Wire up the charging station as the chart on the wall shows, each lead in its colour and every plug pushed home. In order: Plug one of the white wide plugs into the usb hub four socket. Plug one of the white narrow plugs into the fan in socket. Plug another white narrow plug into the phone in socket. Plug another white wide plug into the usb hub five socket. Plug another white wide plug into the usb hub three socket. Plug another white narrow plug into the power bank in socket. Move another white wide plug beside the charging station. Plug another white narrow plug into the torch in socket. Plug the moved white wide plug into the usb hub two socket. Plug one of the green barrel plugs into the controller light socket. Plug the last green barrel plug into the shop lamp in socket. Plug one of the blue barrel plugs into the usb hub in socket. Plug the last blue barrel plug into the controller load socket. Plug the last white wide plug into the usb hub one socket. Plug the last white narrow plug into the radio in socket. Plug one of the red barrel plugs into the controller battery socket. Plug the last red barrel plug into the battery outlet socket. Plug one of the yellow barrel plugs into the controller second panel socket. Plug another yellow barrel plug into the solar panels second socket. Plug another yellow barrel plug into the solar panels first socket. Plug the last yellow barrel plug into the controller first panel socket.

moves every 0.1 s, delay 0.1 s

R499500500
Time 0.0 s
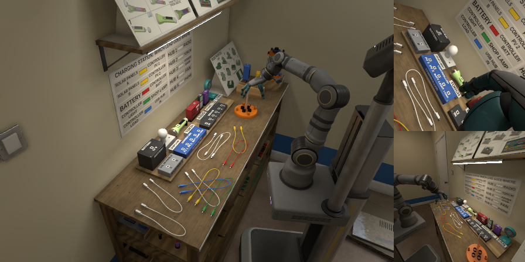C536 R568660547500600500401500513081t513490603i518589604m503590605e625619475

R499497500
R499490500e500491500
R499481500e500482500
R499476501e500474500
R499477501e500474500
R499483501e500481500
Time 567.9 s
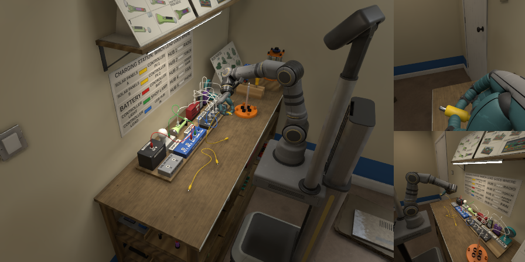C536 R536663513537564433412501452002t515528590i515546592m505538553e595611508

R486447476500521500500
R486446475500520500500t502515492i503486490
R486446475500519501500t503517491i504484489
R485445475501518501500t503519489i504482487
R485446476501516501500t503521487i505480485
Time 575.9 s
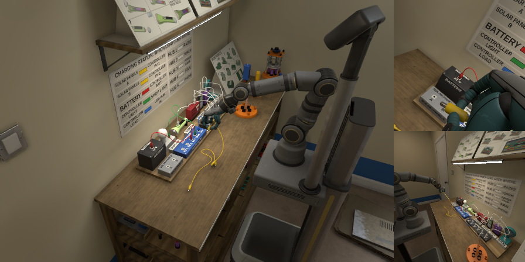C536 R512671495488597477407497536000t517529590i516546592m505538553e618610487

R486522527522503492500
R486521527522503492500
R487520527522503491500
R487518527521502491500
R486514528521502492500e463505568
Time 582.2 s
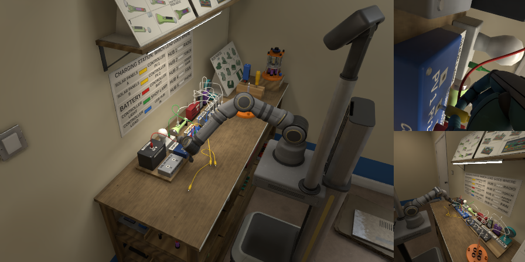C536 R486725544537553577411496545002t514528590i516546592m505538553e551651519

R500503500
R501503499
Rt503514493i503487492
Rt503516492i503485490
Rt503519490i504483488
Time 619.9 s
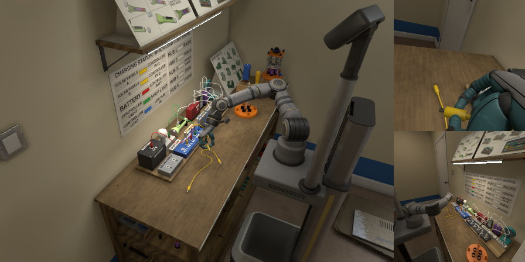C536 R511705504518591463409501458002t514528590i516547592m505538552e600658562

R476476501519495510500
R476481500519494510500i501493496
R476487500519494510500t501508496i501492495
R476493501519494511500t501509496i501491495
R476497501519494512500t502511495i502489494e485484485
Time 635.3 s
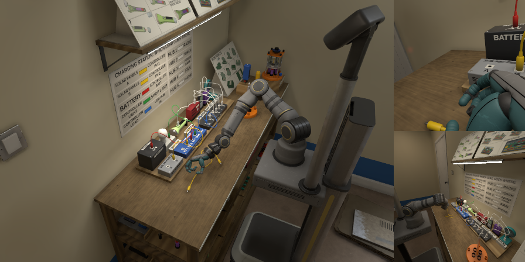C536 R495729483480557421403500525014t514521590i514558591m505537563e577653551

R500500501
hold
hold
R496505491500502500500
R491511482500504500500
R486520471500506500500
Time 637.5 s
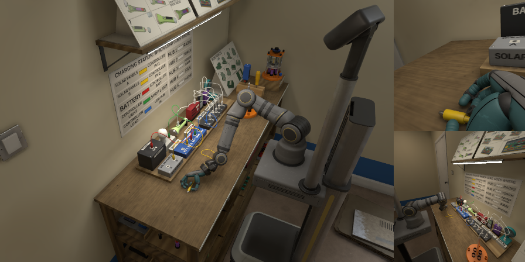C536 R489742470473558423406499533013t514522590i514558591m505537562e560659539

R505504499
R502506500
Rm500500501
R501504500500500499500
hold
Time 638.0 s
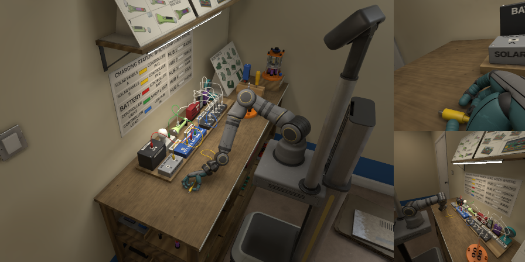C536 R490742470472557423406499533013t514522590i514558591m505537562e560659539

Rt500499500
hold
Rt500502500i500498500
Rt500505500i500496500
Ri500496500
Ri500495500
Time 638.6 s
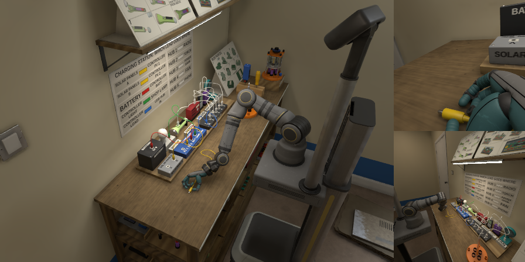C536 R490743470472558423406499533011t514523590i514556591m505537563e559658539

Ri500495500
Rt500497500i501495500
Ri501495500
Ri501495500
Rt500498500i500495500
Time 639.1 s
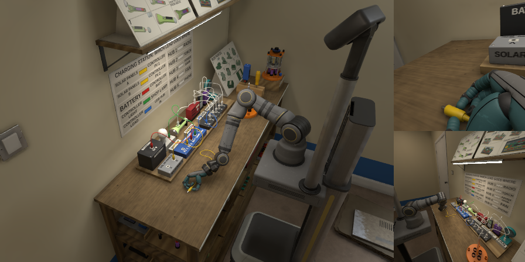C536 R490743470472558423406499533006t515524591i515549592m505537563e559658539

Ri500495500
Rt500501500i500499500
Rt500506498i501496497m500500499
Rt501511496i502493495m500500497
Rt501513495i502490493
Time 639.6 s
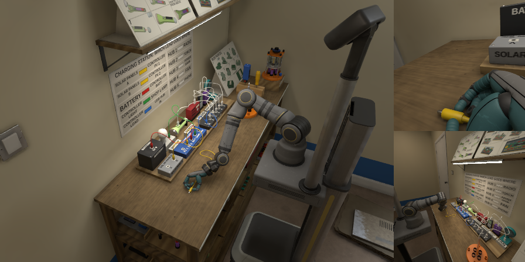C536 R490743470472558423406499533005t514524590i516545592m505537563e559658539

Rt501513495i501489493
Rt501513494i500488493m501500497
Ri501488493
hold
Rt502514494i502487492m500500497
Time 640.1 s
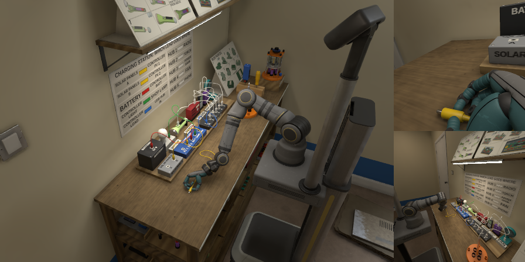C536 R490743470472558423406499533003t515526591i517545592m505538560e559658539

R501501500
R501498500
R501490499
R501481499t501514493i503487491m501500498
R501471500t501511495i502490493m500500498
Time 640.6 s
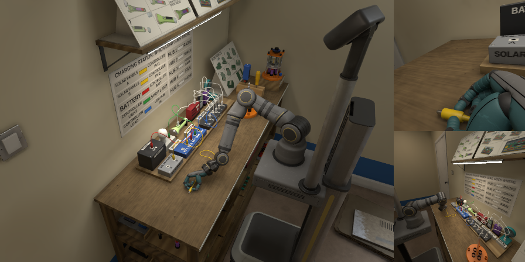C536 R490742470473558423406500533003t515526591i516545593m505538558e560658539

R500465501t500507497i501493496m500500498
R500466500m500500498
R500472500m500500498
R500483500m500500498
hold
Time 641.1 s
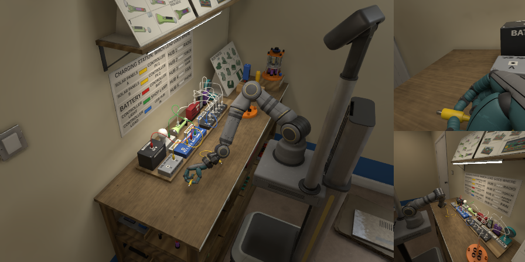C536 R490729470473558423406500533004t514526591i515545593m505539555e564647538

R500497501
hold
hold
hold
R499495502504500499500
R497491504508499498500
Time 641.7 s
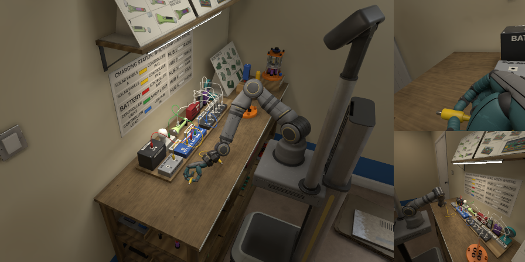C536 R490727470473558423406500533003t514526591i516545593m505538554e565645538

R495484507514498496500
R493480508519497494500
R492477509522497493500
R492476509523497493500t501508497i502492495m500499499
R492475509523497493500t501509496i502491494
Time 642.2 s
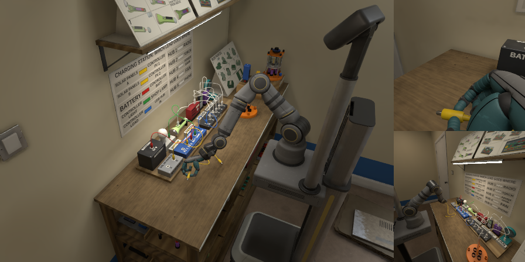C536 R488721473480576438405500530003t514526591i516545593m505538554e568632526

R492475510523497494500t502511495i502489493
R492475510522497494500t502512494i500489492
R492476509522497495500t502513494i502487491
R491478509522498495500t502514493
R490481509523498495500i502486490
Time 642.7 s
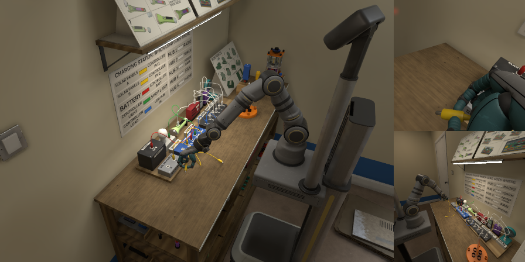C536 R485712478490593464403500525003t514526591i516545593m505538553e574619504

R489486511523498495500
R489491512524497495500
R489496512524497495500
R489500512524497496500
R489501512524498496500
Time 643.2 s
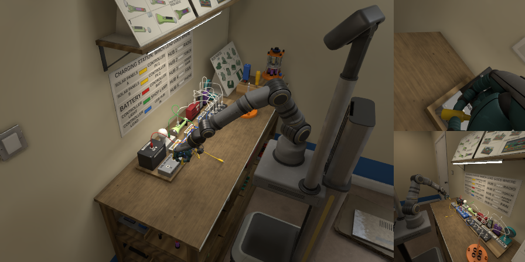C536 R481708483499600496402500521003t513526591i516545593m505538553e575620485

R489502512524498496500
R489501511524498496500
R489502511524497497500
R489502511524497497500
R488503511523497497500
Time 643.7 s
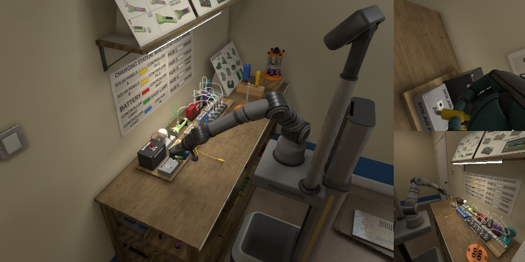C536 R477709488504595530402499517002t513526591i516545593m505537553e572627473

R485504513523497497500
R481508515522498497500
R475513517517498498500t502512494i502488492
R471518518511499499500t502508497i501491495
R473518516t502507497i501493495
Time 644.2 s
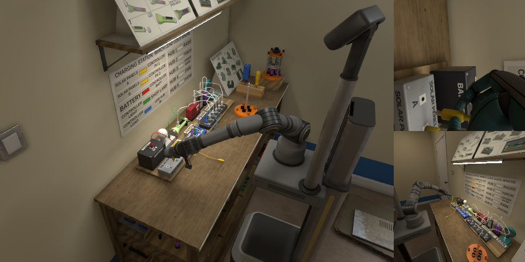C536 R469711495507582557401499514003t513526591i516545593m505537553e565639465

R480515513t502509497i501491495
R488508507t502510496i501490494
Rt501507497i501492495
hold
hold
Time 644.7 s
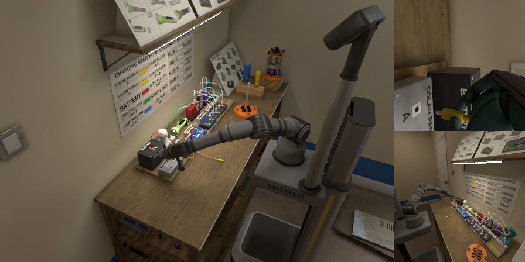C536 R462716498507580559401498513003t514526591i516545593m505537553e558647467

hold
hold
hold
R501499502
hold
hold
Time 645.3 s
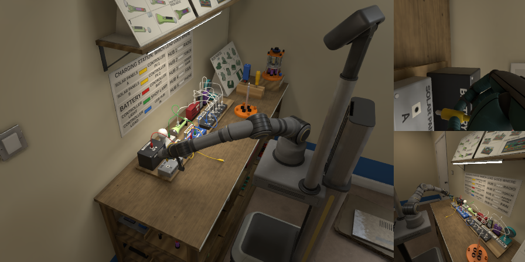C536 R462716499506580559401498513003t514526591i516545593m505537553e558647467

hold
R501505500502500502500
R502510499504500503500
R503515498505500504500
R503516498505500504500
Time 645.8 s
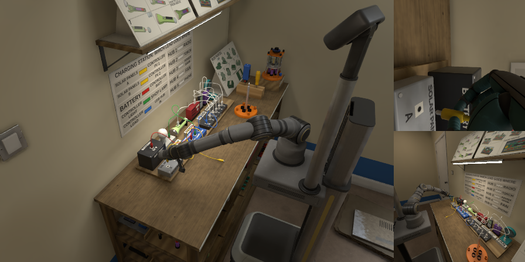C536 R463718498505579561401496513003t514526591i516545593m505537553e559648466

R502514500504500503500
R500509501
R500505501
hold
hold
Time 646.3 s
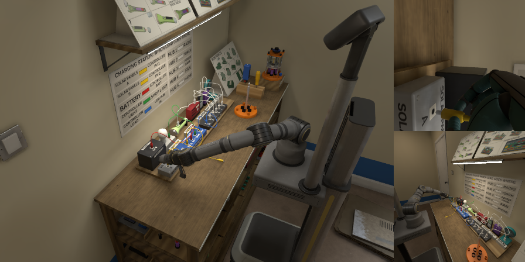C536 R463722498502576565401492513003t514526591i516545593m505537553e559653462

hold
hold
hold
hold
hold
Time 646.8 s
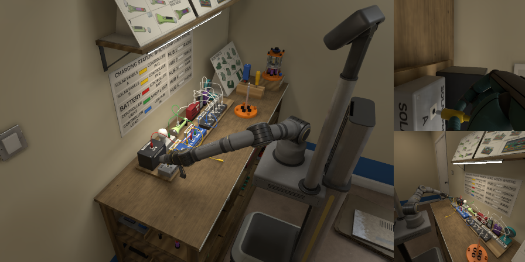C536 R463723498502576565401492513003t514526591i516545593m505537553e559653462

R499501501499500498500
R499502502
R499503503498500498500
R499503503
R499503504499500499500
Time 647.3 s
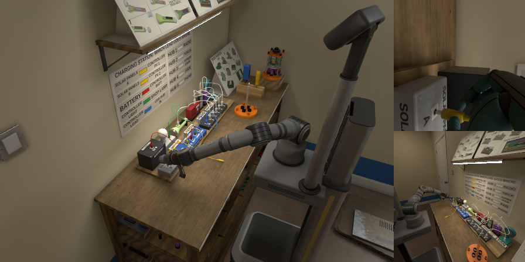C536 R463723499504577564401494513003t514526591i516545593m505537553e558653463

R499502504
R499502503
R500502501
R500503500
R501503499t501508497
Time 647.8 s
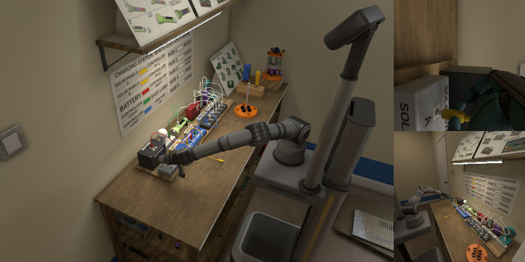C536 R462724499504577563401495513003t514526591i516545593m505537553e557654464

Rt501509496i502490494
R501502500t501510496i502489493
Rt501511495i502488492
Rt503513494i503487491
Rt503514493i502486490
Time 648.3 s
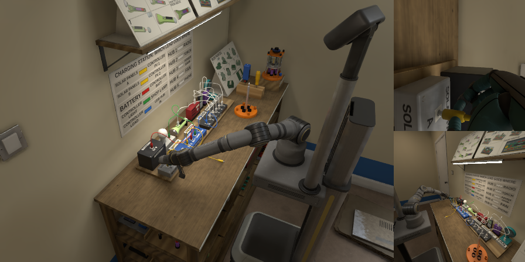C536 R462725499504577563401495513003t513526590i516545593m505537553e557654464

hold
hold
hold
R501503501t503516492i503484488
R501504501t504523486i505478481
R502505501t504525484i505477479
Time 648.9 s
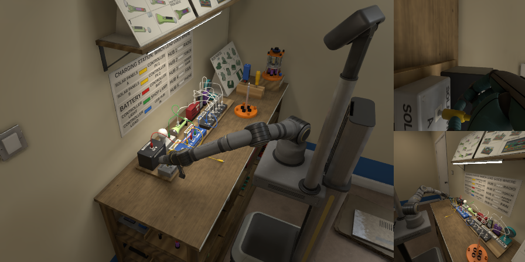C536 R462725499504577563401495513003t513526590i516545593m505537553e557654464

R502506501t505525484
R502507501i506477479
R502507501
hold
hold
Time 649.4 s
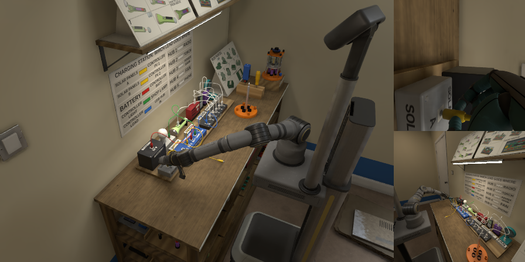C536 R463726499504577564401495513002t513527590i515545593m505537553e557655463

R502508502
R502509502
R503510502
R502509502
hold
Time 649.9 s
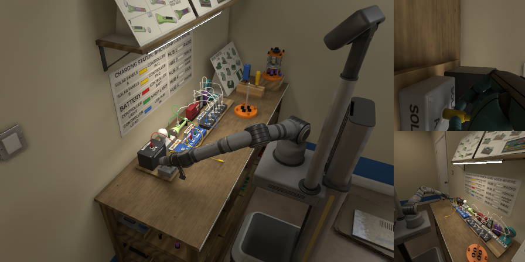C536 R463727499504577563401494513002t513527590i515546593m505537553e557655463

R502508501
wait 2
R502505501
R501502501
R501500501
R501499501
R501498501
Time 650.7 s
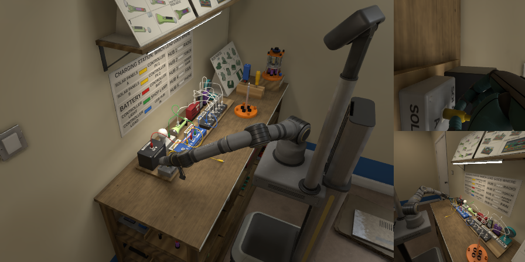C536 R463727499504577563401495513002t513527590i515546593m505537553e557655463

R501497501
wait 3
R501500501t502514493i503486491
R501501501t499500500i500499500
Rt500499500i500501500
R501501500t500498500i500502500
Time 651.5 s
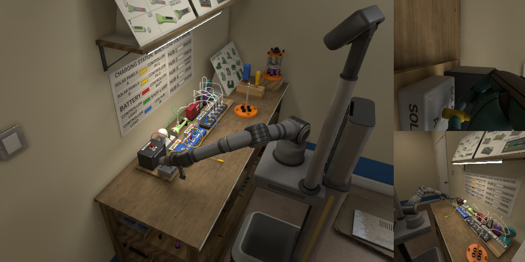C536 R463726499504577564401495513003t514527591i515546594m505537553e557655463

R501497498t501498500i500502500
R500491494t500497500i499502500
R499479489499500500500t500493500i499510498m500499504
R499467486498500500500i499511497m500499506
R499453488495500499500t500498499i499508498m500499507
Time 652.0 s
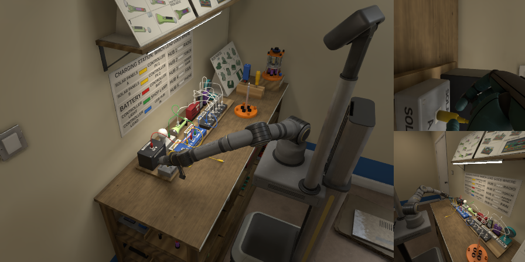C536 R463723496504577563401495513011t514521591i515553593m505537554e558654463

R501444493492500498500i500502500m500500505
R503437496489500498500t500502500m500500504
R508438497486500499500i500499500
R516446494482501500500
R524458490480502501500
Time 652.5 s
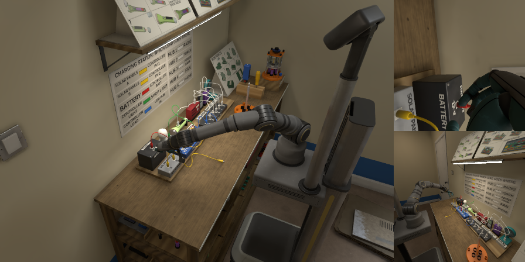C536 R464700493505585552401498513014t514521591i514557592m505536562e562639469

R530471487478503501500
R533480485478504502500
R535485484477504503500m500500501
R535487484478504503500
R535489485479504503500
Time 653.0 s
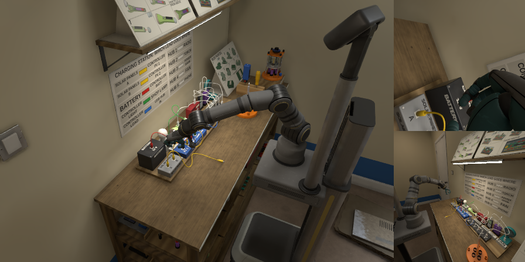C536 R476689485503597523402499518013t514521591i514557592m505536562e575622477

R532490486480504503500
R527492488483504503500
R521493491486503502500
R514496495
hold
